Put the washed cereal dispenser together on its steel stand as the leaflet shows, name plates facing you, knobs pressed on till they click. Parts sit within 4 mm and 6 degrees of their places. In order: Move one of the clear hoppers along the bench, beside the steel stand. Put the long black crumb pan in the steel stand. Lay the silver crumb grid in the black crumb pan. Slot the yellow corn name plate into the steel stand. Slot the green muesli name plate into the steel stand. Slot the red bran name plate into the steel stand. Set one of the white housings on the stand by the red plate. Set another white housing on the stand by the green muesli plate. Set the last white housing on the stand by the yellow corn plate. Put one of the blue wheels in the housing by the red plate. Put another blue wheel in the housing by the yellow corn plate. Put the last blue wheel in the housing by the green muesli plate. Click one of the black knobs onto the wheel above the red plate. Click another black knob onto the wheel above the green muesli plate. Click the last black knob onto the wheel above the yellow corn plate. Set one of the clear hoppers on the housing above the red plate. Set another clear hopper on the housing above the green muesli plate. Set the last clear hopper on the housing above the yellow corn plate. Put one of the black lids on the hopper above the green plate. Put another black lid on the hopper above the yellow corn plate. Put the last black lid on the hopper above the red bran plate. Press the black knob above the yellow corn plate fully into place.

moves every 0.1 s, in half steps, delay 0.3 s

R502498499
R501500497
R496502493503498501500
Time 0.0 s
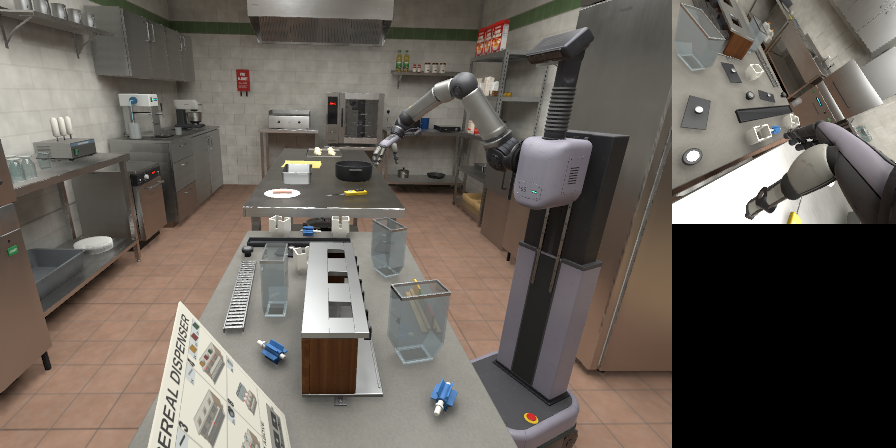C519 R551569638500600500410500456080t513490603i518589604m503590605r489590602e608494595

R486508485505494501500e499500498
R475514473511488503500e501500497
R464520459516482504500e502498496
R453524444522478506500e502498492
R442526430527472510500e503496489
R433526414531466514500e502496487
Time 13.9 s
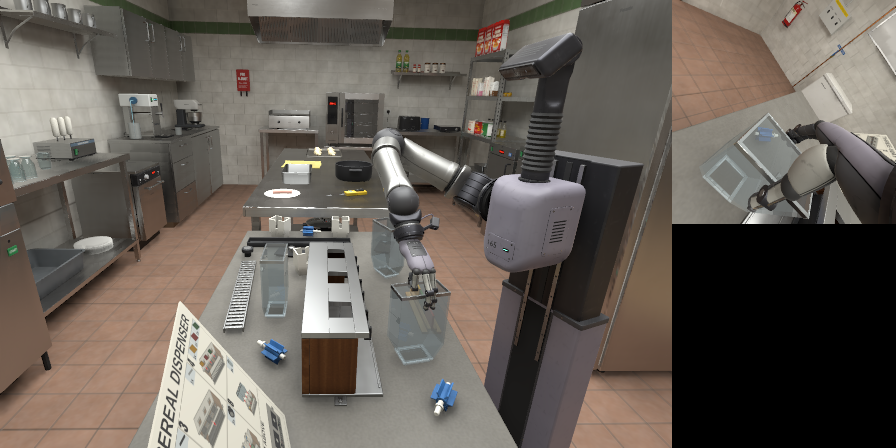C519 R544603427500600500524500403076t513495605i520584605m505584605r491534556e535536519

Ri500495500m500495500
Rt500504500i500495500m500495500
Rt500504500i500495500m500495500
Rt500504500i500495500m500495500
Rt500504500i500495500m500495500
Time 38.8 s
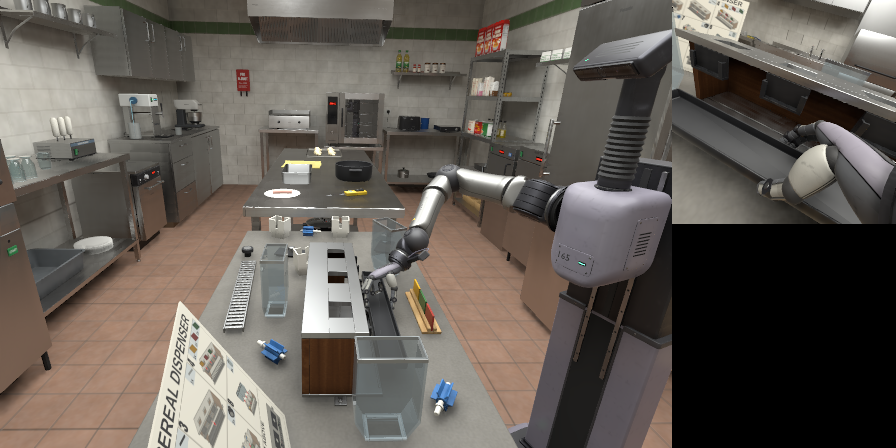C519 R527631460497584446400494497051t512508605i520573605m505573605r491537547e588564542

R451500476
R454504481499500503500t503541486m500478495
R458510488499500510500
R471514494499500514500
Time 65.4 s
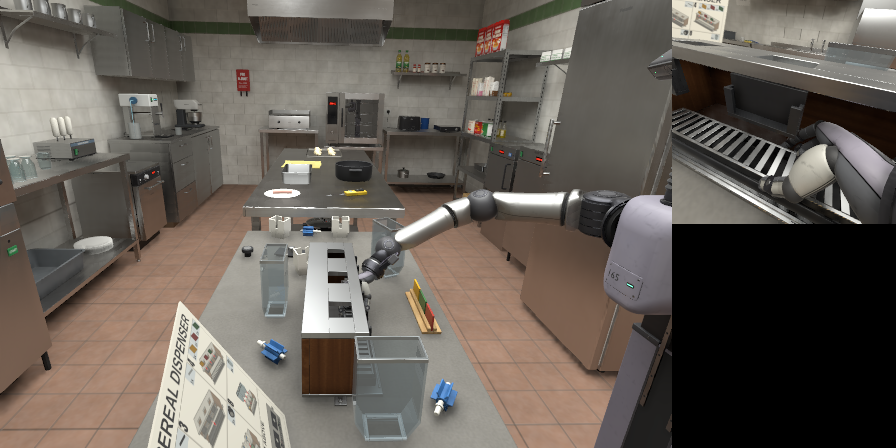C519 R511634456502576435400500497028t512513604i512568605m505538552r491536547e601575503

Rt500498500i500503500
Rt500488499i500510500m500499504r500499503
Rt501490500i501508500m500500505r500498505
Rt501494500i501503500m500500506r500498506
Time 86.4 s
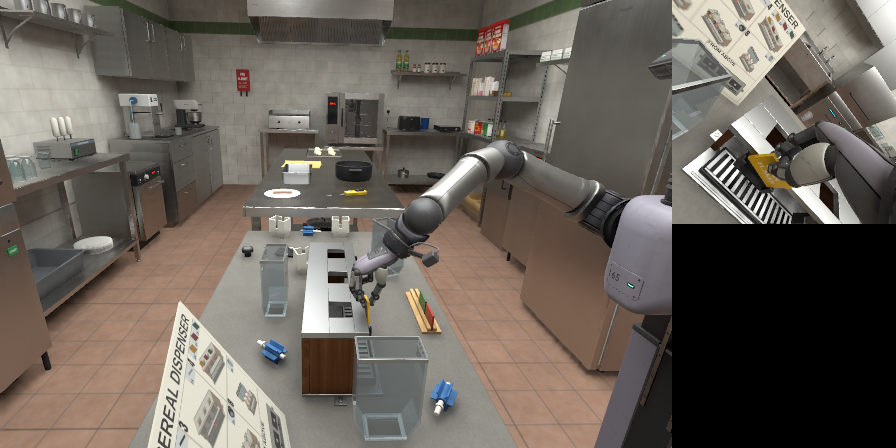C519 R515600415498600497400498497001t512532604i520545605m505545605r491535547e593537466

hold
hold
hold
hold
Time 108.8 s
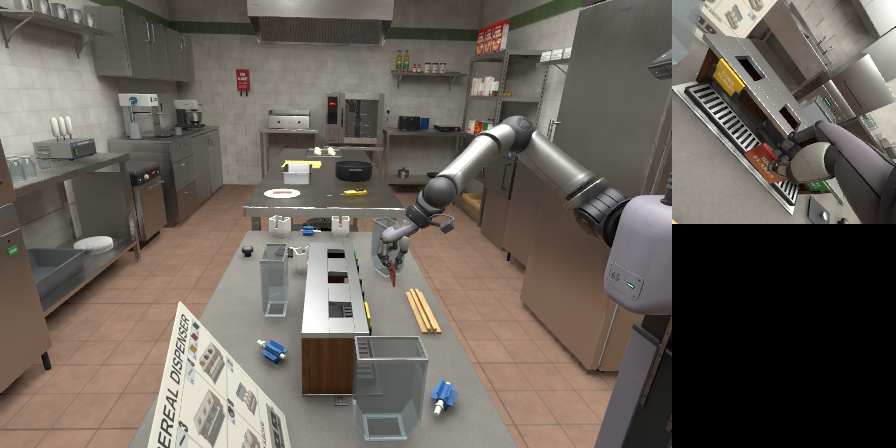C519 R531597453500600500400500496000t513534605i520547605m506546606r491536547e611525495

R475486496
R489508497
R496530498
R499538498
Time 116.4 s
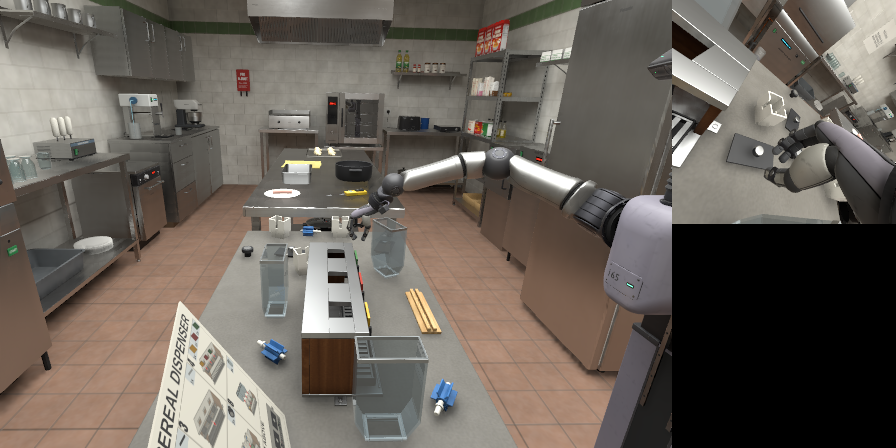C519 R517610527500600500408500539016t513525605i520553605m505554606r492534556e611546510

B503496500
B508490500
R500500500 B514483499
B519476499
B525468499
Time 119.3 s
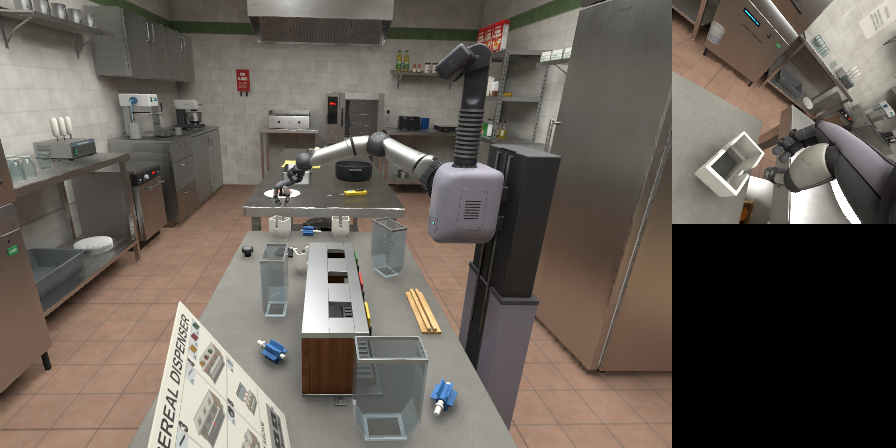C519 R444610619500600500409500541016t513525605i520553605m505554606r492534556e538546601

hold
R501496495
R495498480t500492500i500508500m500508500
R489498465500498500500t500484500i500517500m500517500
R487498461t500477500i500523500m500523500
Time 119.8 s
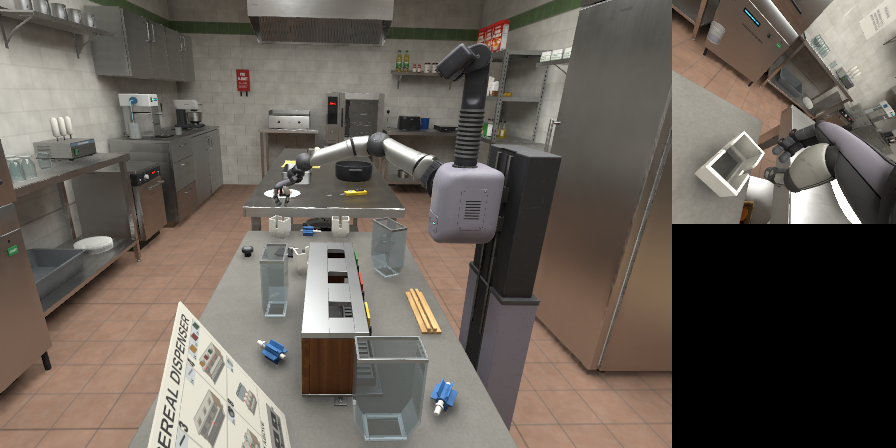C519 R444610619500600500409500541016t513525605i520553605m505554606r492534556e538546600

R489500469t500474499i500525500m500525500
R495510480t500479498m500520499
R499522491i500510498
R501534495
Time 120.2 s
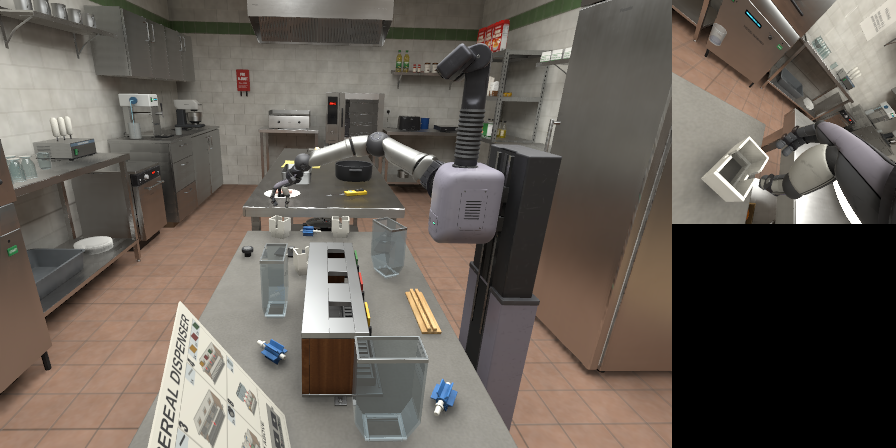C519 R443610615500600500408500540046t513510605i520569606m505569606r492534556e537546599

R501538497
R501532497
R501520497
R502510499
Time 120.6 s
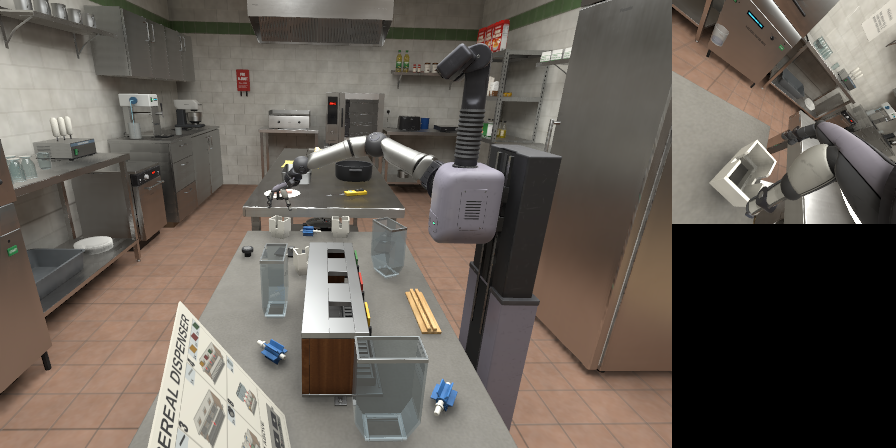C519 R442613613500600500408500540080t512490603i520586605m505589605r492534556e535546598

hold
hold
hold
hold
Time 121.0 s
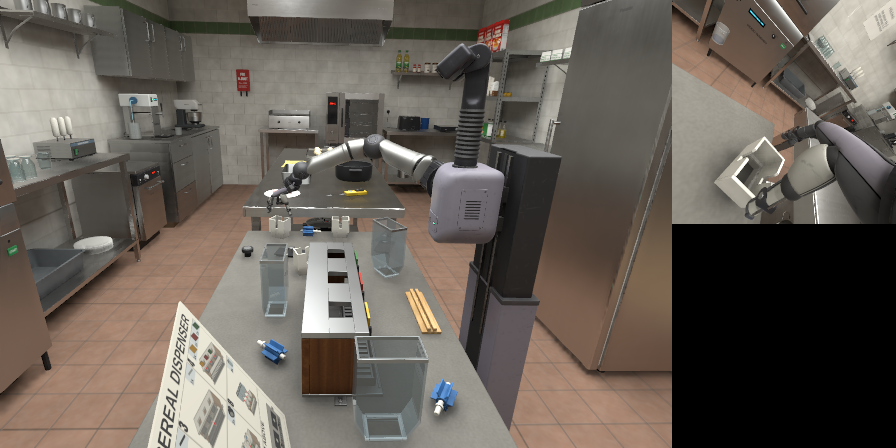C519 R442617613500600500408500540080t512490603i520586605m505589605r492534556e534548597

R502512496500498500500
R504526495
R504538495499498498500
R504540495
R502532496
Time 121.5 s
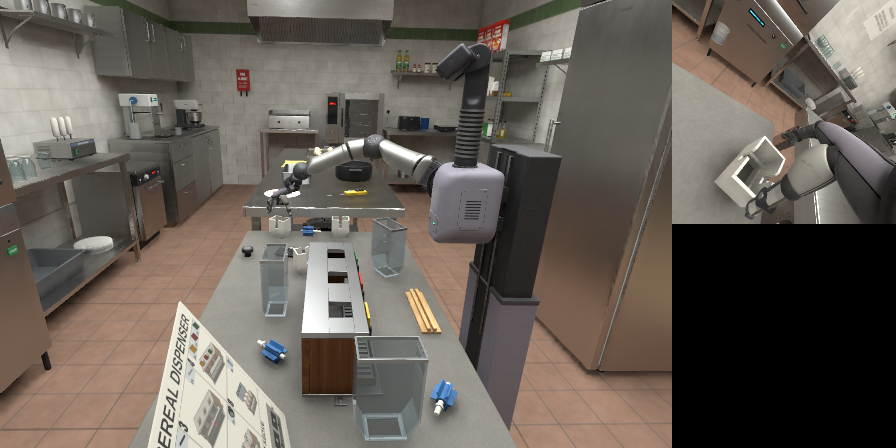C519 R442618613500600500408500540080t512490603i520586605m505589605r492534556e534548597

R502522496
R503512498
hold
R502502499i500503499
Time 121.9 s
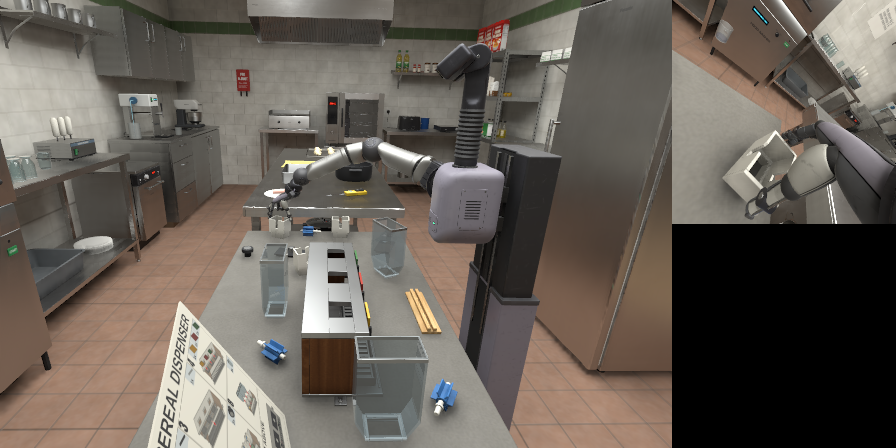C519 R442624613501600500408501539080t512490603i520586605m505589605r492534556e533551597

hold
Ri500502499
hold
Rt500504501i500495501m500494500
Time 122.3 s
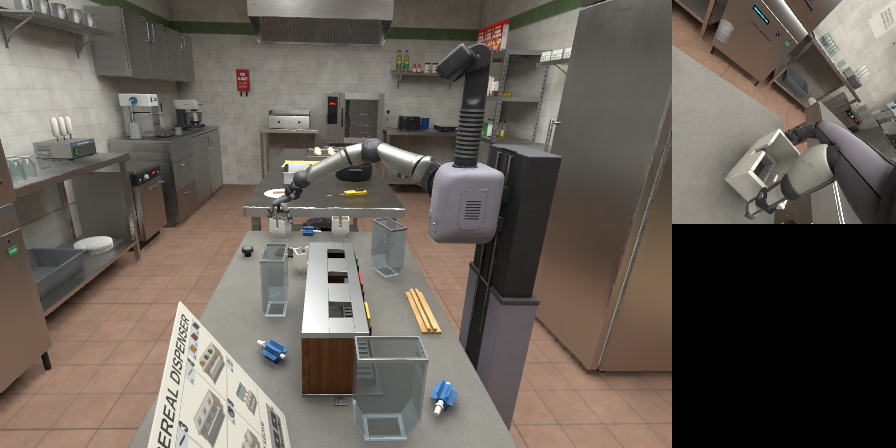C519 R442626613501600500408501539080t512490603i520587605m505589605r492534556e532551597

Ri500496500
Rt500505501m500494500
Rt500502500i500505498m500494500
Rm500494500
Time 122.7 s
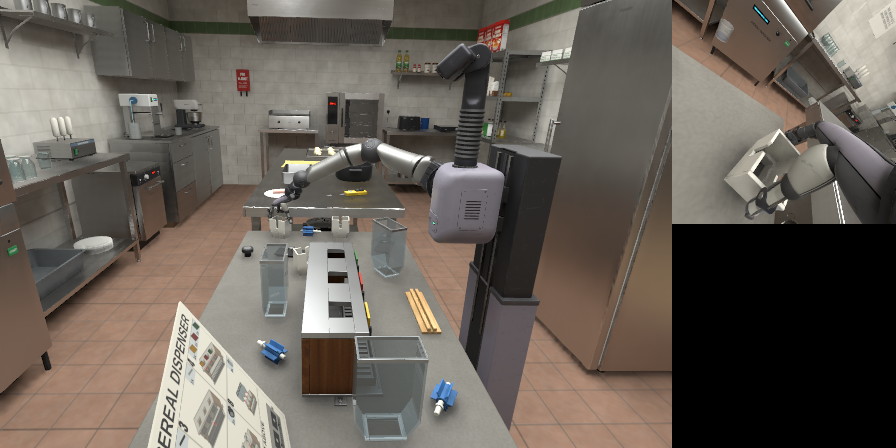C519 R442626613501600499408501539080t513490604i520585606m505588605r492534556e532552597

Rm500494500
Rt500501501m500495501
Rm500495500
Rt500517502i500498501m500495500r500500499
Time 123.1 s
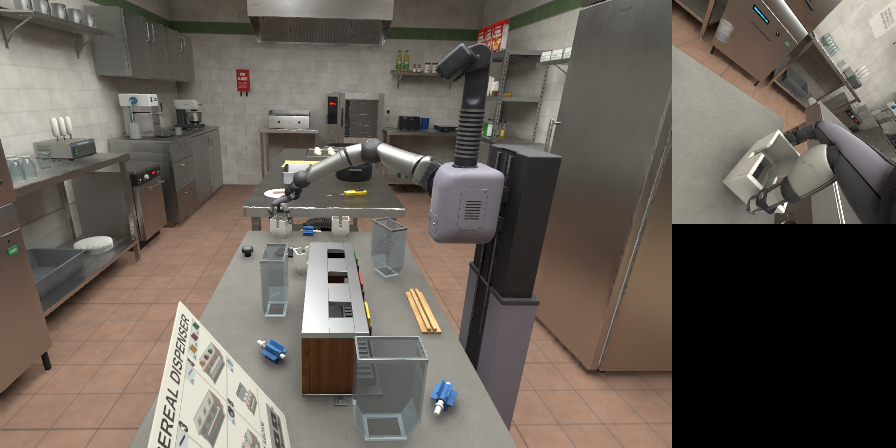C519 R442626613501600500408501539075t513493604i520583606m505579605r492534556e532552597

Rt501533501i500490502m500489499r500500497
Rt502542497i499484502m500482497
Rt501536497i499483502m500478496r500500498
Rm500477496r500500498
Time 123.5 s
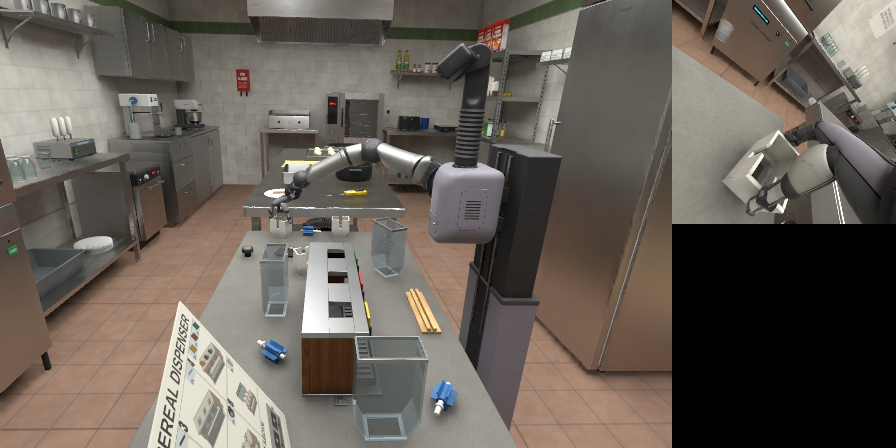C519 R442626613501600500408501539073t513494604i520583606m505577605r492534555e532552597

Ri499486502r500500498
Rr500500498
hold
Ri499484502r500500498
hold
R502496496
R503476494r500501498
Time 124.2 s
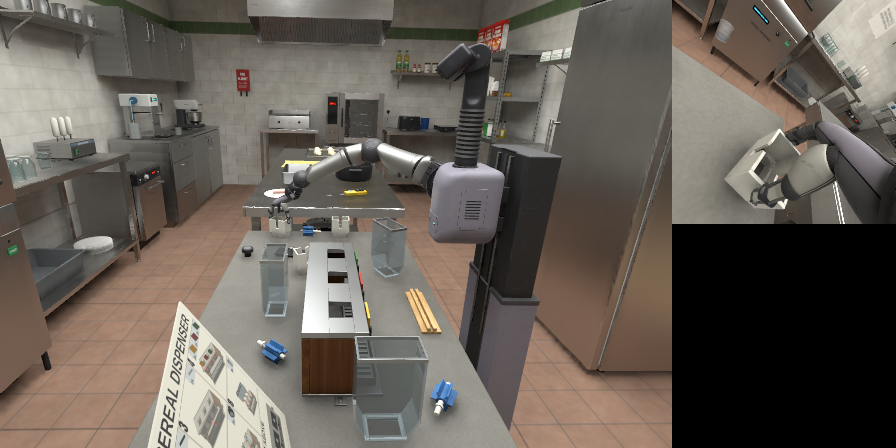C519 R442626613500600500408501539068t513500605i519581607m505578605r492534550e532552597

R506452487500496500500
R514424464500484500500e533460517
R524408439500472500500e545452525
R533400413500462500500t500535497r500501499e553450527
R537400401500458500500e554452524
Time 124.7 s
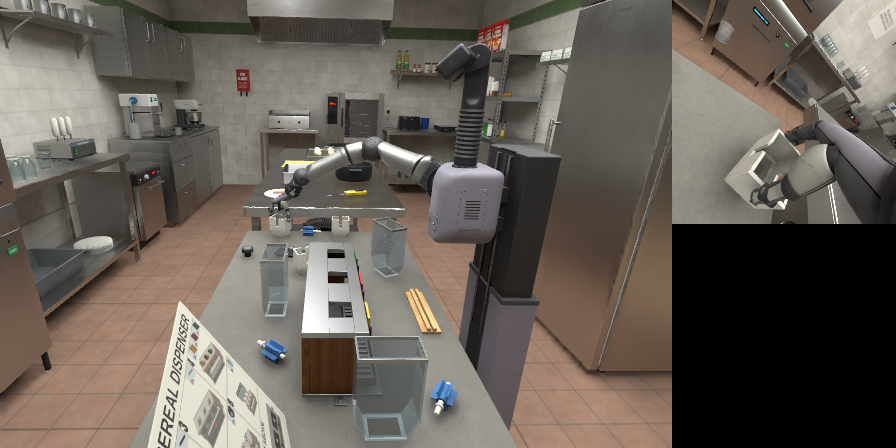C519 R442622612501600500408501538067t513499605i519581607m505578605r492535548e533550597

R541402392500454500500e552458521
R541404388500454500500e547464516
R541404385500452500500e539470512
R541406385500452500500e532474507
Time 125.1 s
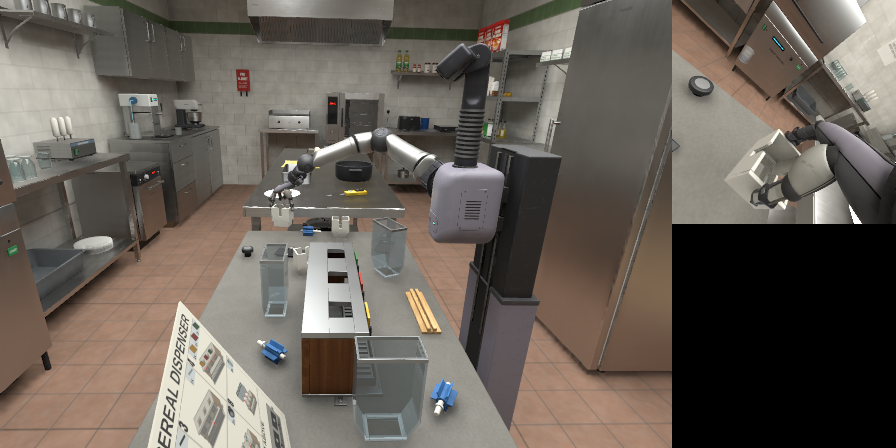C519 R446609601500600500403501523067t513499605i519581607m505578605r491536547e540542601

R542410382500452500500e525476504
R545416380500452500500
R547426375500452500500
R548436369499454498500
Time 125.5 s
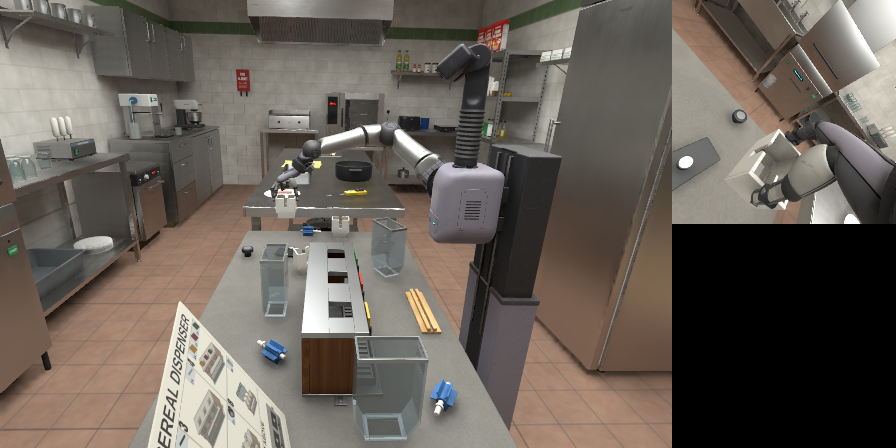C519 R453593582500600500400500494067t512499605i519581607m505578605r492536547e547537603

R548450365499454498500
R550462361499454498500e491482480
R552476360500452500500e485486479
R552488360500452500500e479488475
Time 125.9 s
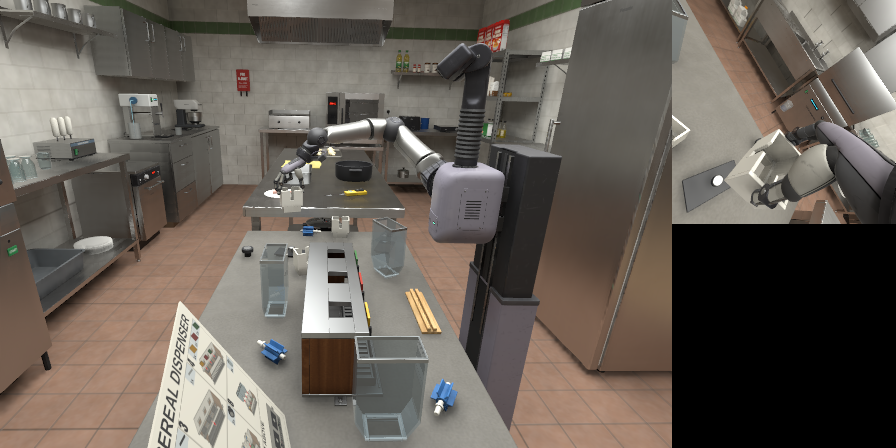C519 R460582563500600500405500469067t512499605i520581607m505578605r492536547e550533602

R552494360500452500500e473486470
R553496357499454498500e469486463
R553498357497454499500
R553498357497454499500
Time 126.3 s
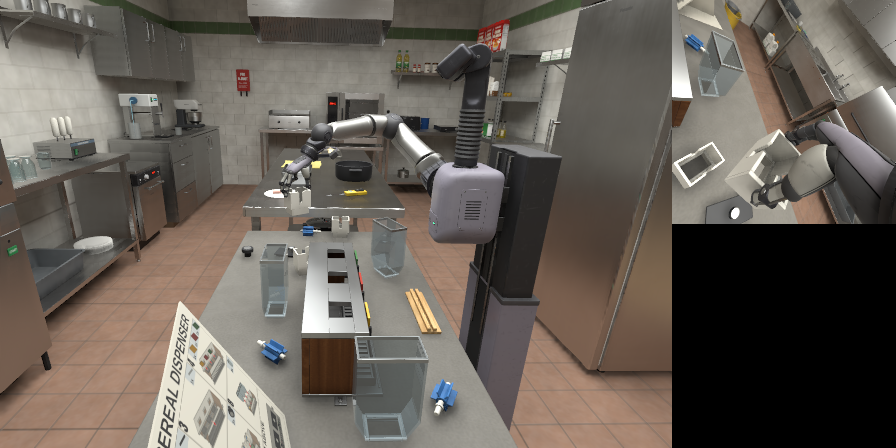C519 R467578544500600501414501449067t512499605i520581607m505578605r492536547e548530598

R553498357498454501500
R553498357500454500500
R553500357500454500500
R553498357500454500500e448502428
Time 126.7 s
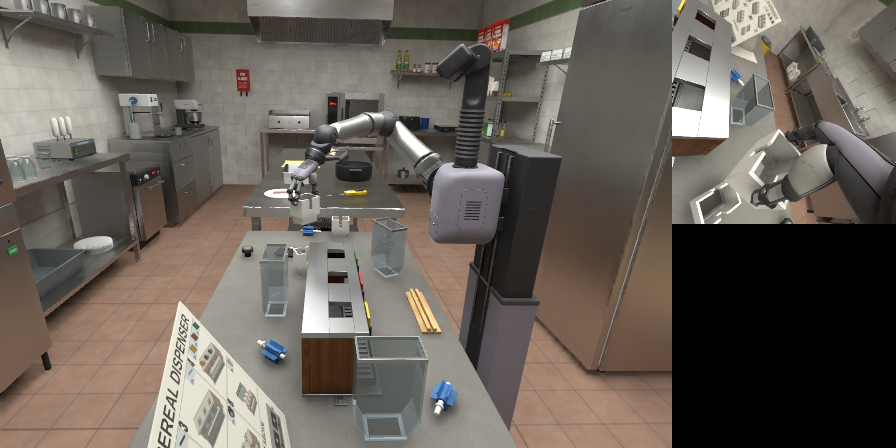C519 R476578519501600500432500427067t512499605i520581607m505578605r492536547e542527592

R551498358497454499500t502535497e445508423
R553498357497452499500e447512418
R553500357497452499500e451514408
R553500357500452500500e454518399
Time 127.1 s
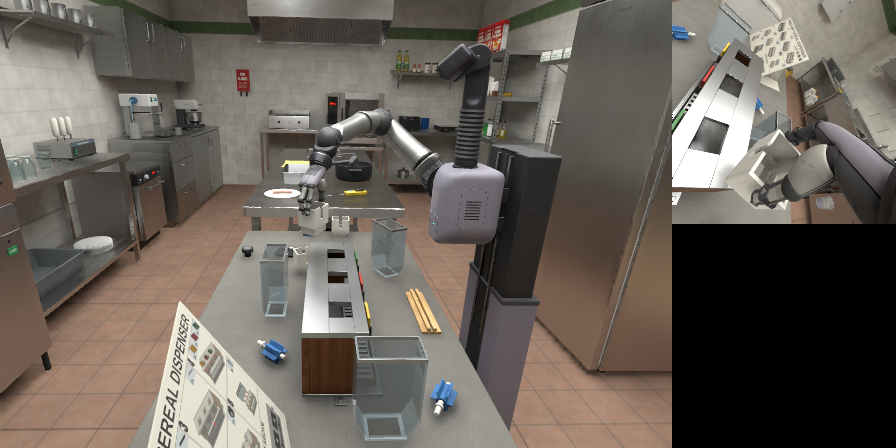C519 R484578497500600501452501412067t512499605i520581607m505578605r492536547e535525581

R554500359500454500500e458522393
R552498360500454500500
R549498371497458499500
R544498386498464501500
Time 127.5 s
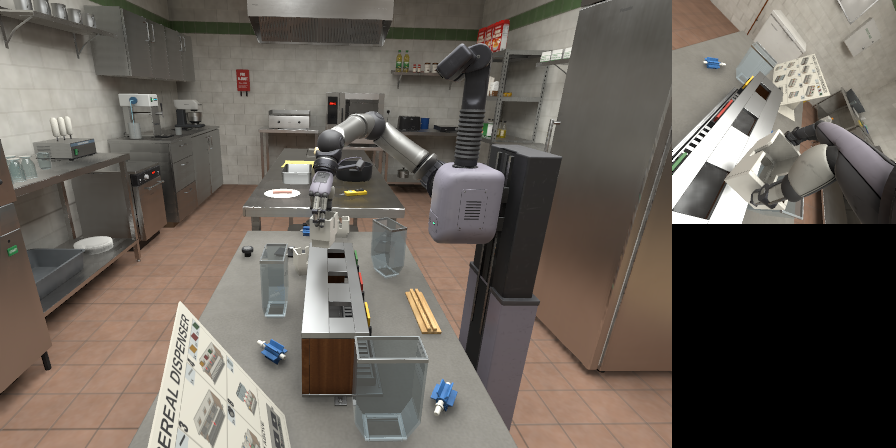C519 R492578475501600501477501403067t513499605i519581607m505578605r492536547e527527567

R532504421498474501500
R521510453
R511526480
R505538492
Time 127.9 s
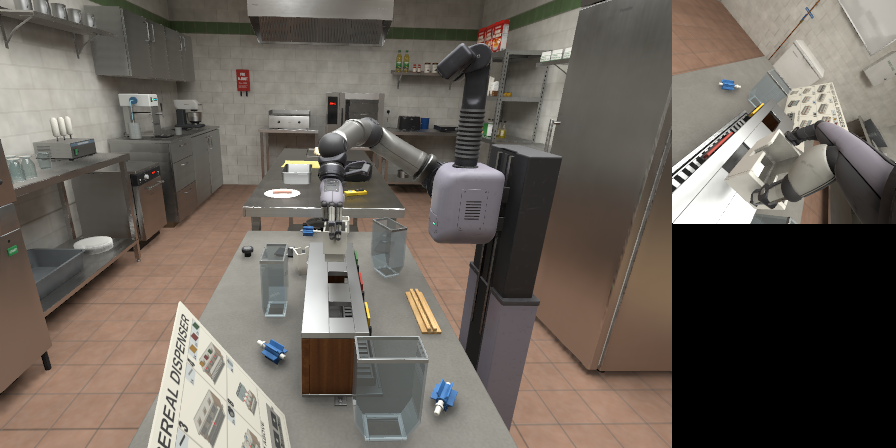C519 R498578457501600500497500400067t513499605i519581607m505578605r492536547e522531549

R503538498
R502528499
hold
hold
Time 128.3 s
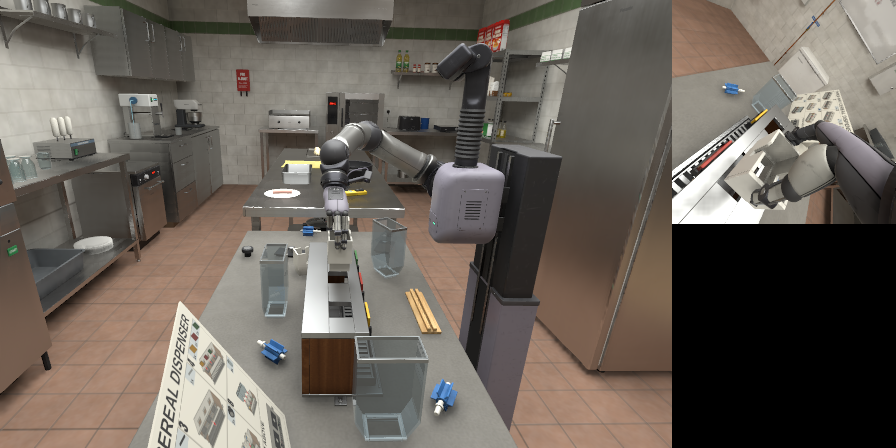C519 R501582451500600500503500400067t513499605i519581607m505578605r492536547e521533544

hold
R500500500
hold
hold
hold
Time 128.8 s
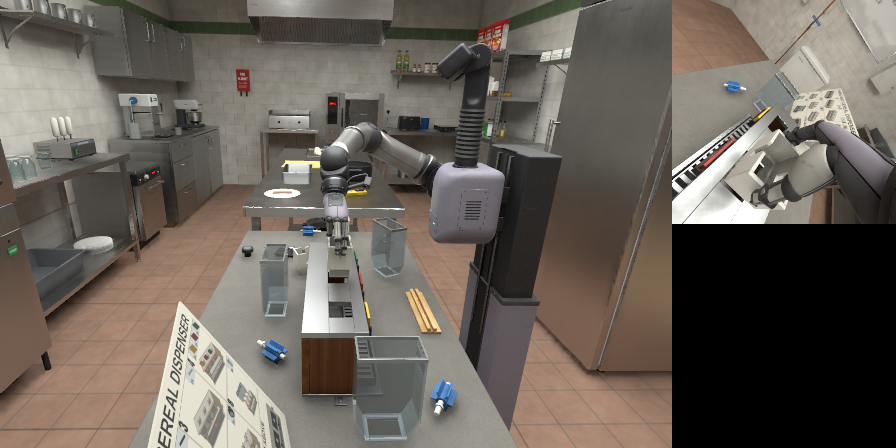C519 R501585451500600500503500400067t513499605i519581607m505578605r492536547e520534544

hold
R503500501
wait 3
R505502497507500512500
R508508493513500522500
R509512492515498526500
R509514495512500521500
R509512495507500512500
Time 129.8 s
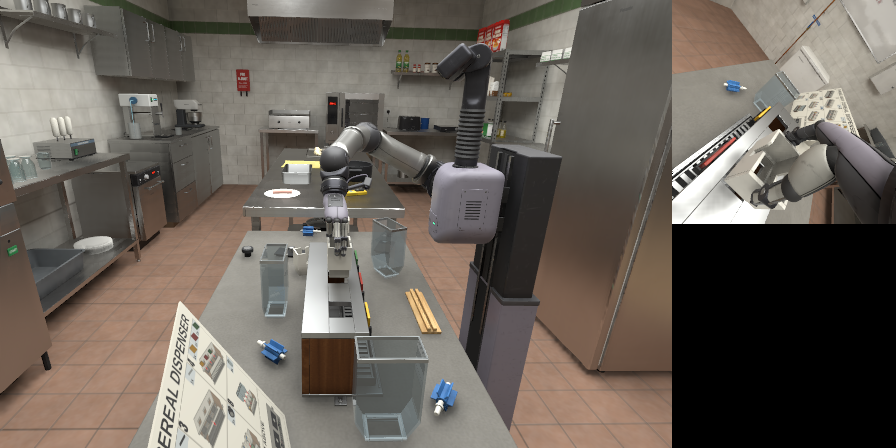C519 R501585451499600501503501400067t513499605i519581607m505578605r492536547e520534544

R510508494e504498491
R513506490
R515504486
R513506487
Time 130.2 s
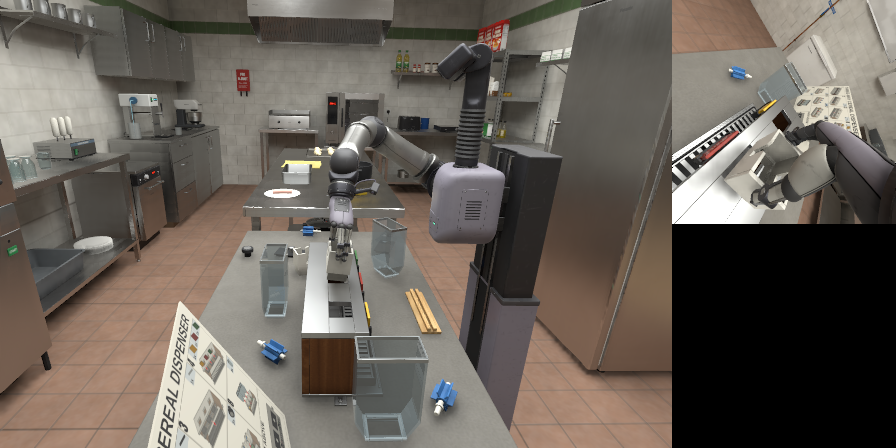C519 R501587450488599507503508400067t513499605i519581607m505578605r492536547e524529540

R509506492
R502510496
R498512501496500498500
R491512505492500491500
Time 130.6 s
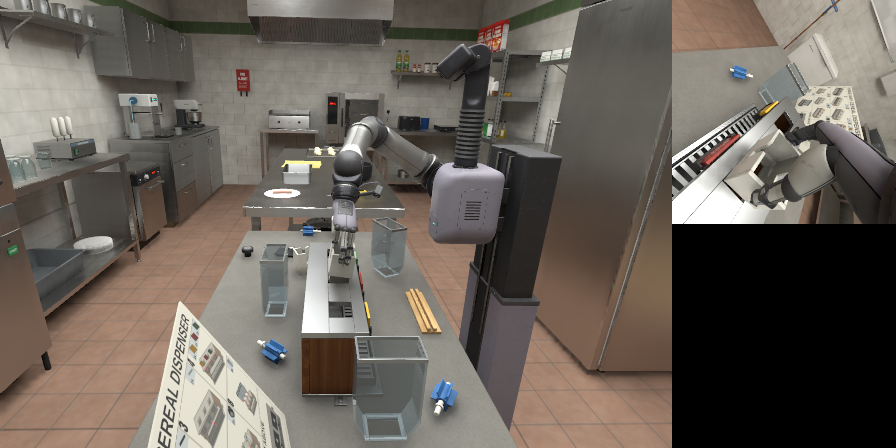C519 R503588449487599508503509400067t513499605i520580607m505578605r492536547e524529539

R486512511488500484500t503536497i500487501m499480496
R482512513485500479500
R482514513485500479500
R487516510
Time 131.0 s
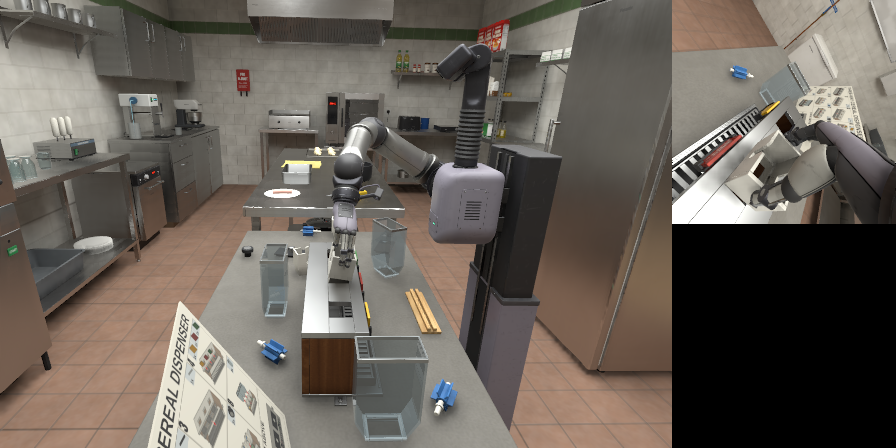C519 R503590449487599508503508400067t512498605i520579607m505577606r492536547e523530539

R494516506
hold
hold
hold
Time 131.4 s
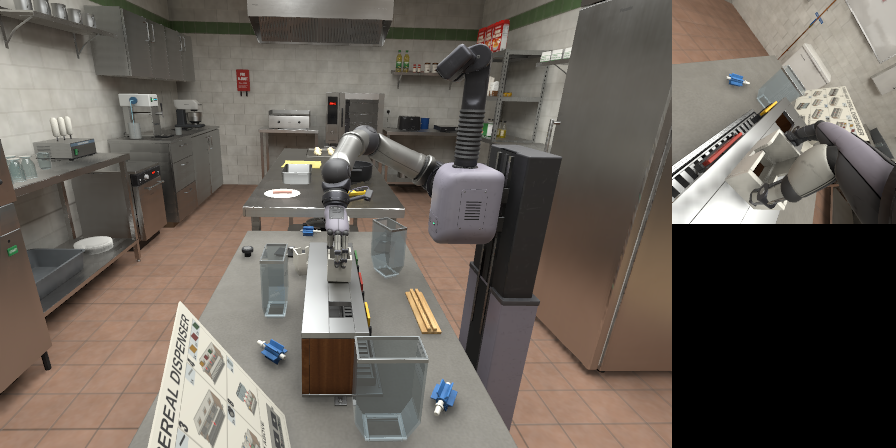C519 R501592450499600500503500400067t514499605i520579607m504577605r492536547e519537544

hold
R502500499t500518501i500494501m500489499
Rt500499500i500499500m500499500
Rt500498500i500501500m500501500
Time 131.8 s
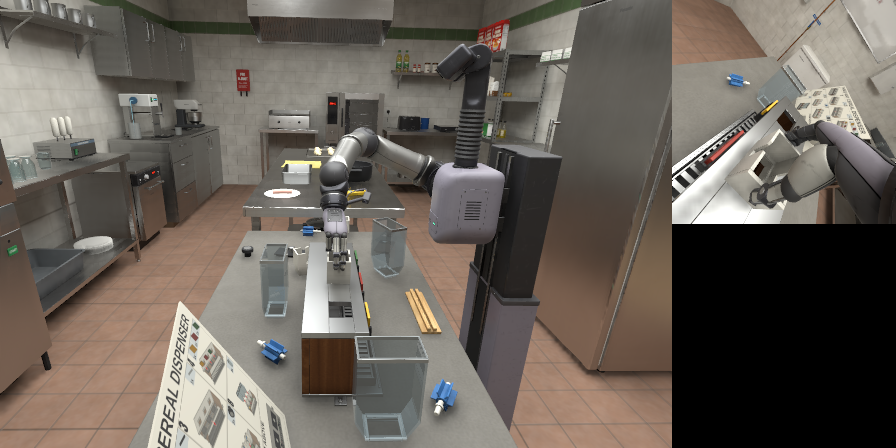C519 R500594451500600499503499400067t514499605i520579607m504577605r492536547e519538544

Rt500498500i500502500m500503500
Rt500498500i500503500m500504500
Rt500497499i500503499m500509500r500499502
Rt500496499i500504499r500499504
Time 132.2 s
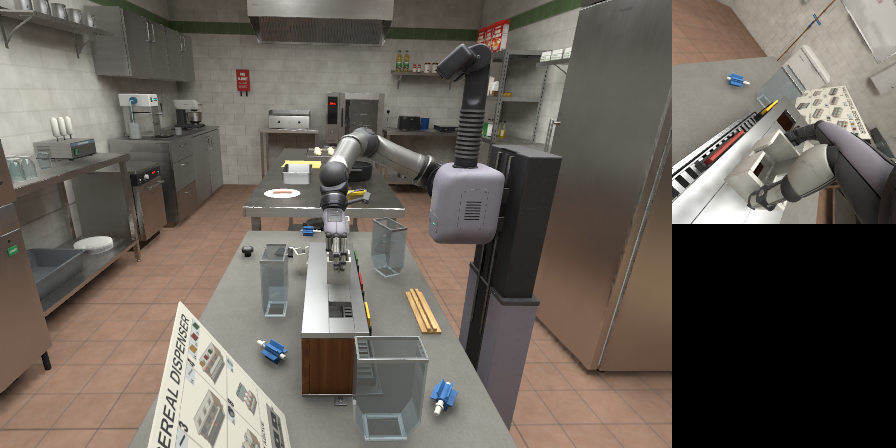C519 R500594451500600499503499400072t514495605i520581606m505579605r492536547e519538544

Rt499497499i500506498r500500505
Ri500507498m501501500r500499505
Ri500503499r500499504
Ri500499500r500499503
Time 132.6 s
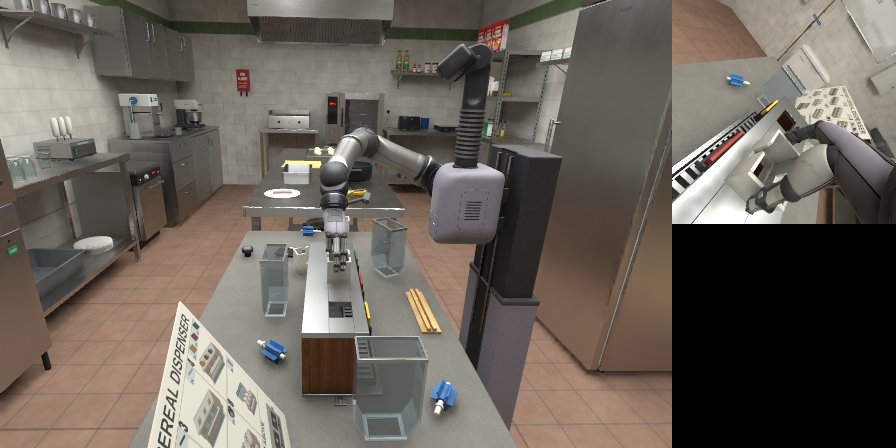C519 R500594451500600499503499400080t514492604i520585606m505588606r492535549e519538544

Rr500500502
hold
Rr500500501
hold
hold
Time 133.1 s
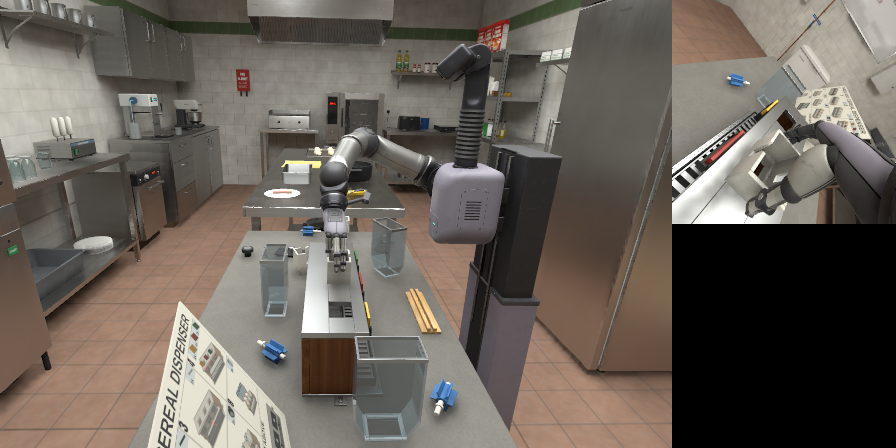C519 R500594451500600499503499400080t513491603i520587605m506588606r492534555e519538544

R502482503
R503466512
R504452542
R505452576500502500500
R507456610
R507462630e521486627
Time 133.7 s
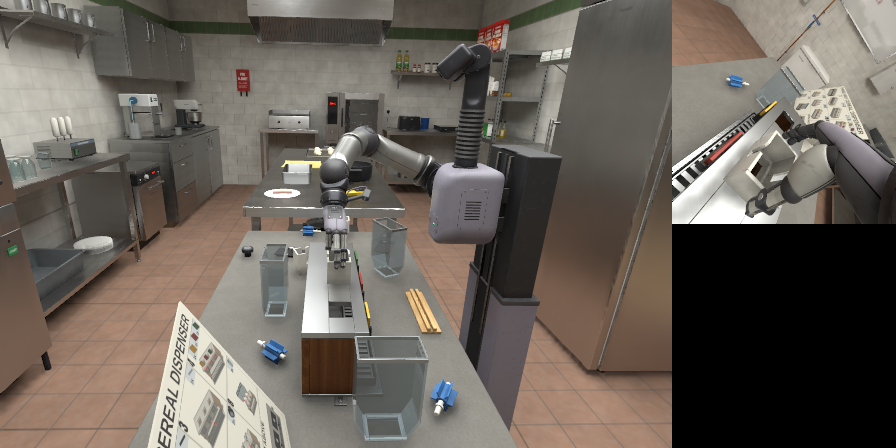C519 R500591452499600499503499400080t513491603i520587605m506588606r492534555e519537545

R509470641
R511476644
R511480644502502499500
R512482646
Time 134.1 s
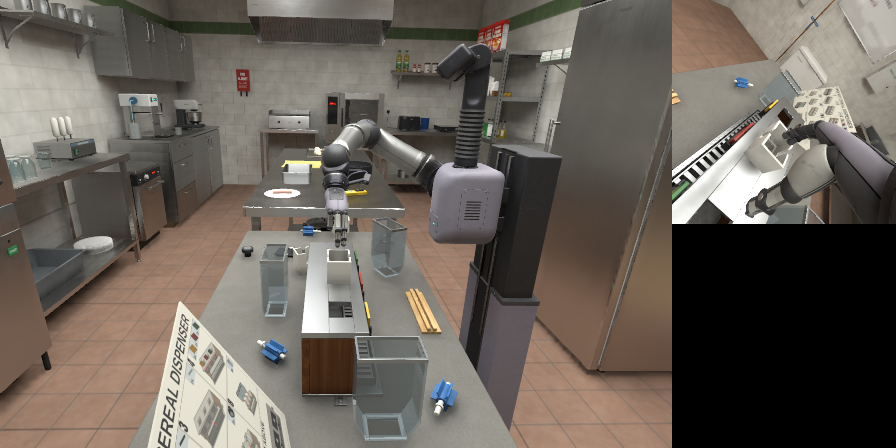C519 R501584468499600498502498400080t513491603i520587605m506588606r492534556e522533559

R510484647e561528624
R510486647e567538618
R510490647e572544611
R510492647502502499500e579546602
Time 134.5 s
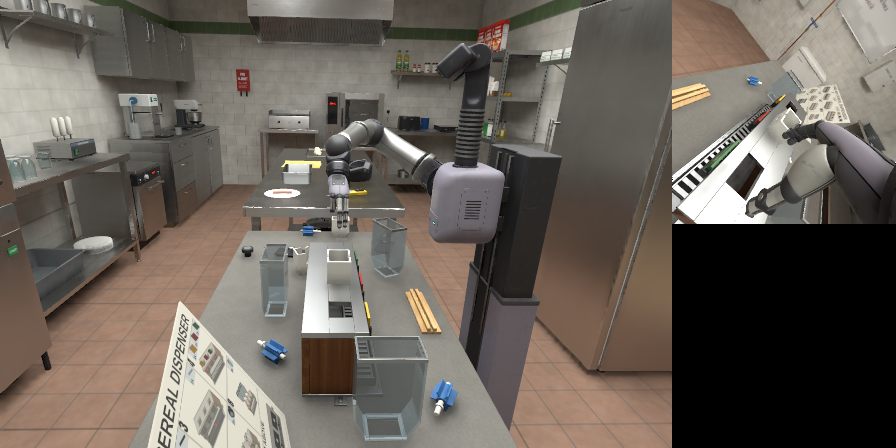C519 R502581488499600498502498400080t513491603i520587605m506588606r492534556e528534580

R510496647e580552592
R510498647
R507500647
R507500647
